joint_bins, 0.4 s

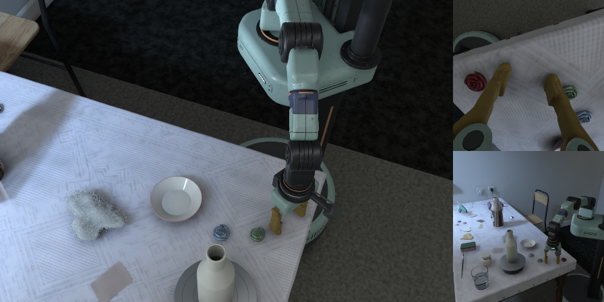R joints -66 68 54 0 58 142, 224 366 16, 0 0 -100, 97 25 0, 52. Torso joints 660. Camera 564 754 950, -26 -52 -82, -91 42 2

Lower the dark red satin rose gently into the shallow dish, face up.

123 86 175 128 123 140 132 128
